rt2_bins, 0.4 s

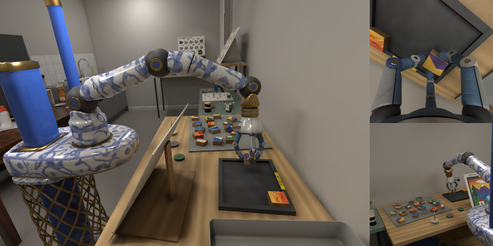R 688 -71 66, 1 -21 -98, 7 97 -21, 37, tips 0 -23 145, 26 11 146, -25 11 146. Base. Camera 517 -709 448, -9 93 -35, 100 7 -6

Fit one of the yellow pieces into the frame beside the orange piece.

0 128 128 128 128 128 128 216 128 128 128 128 128 128 128 128 128 128 116 128
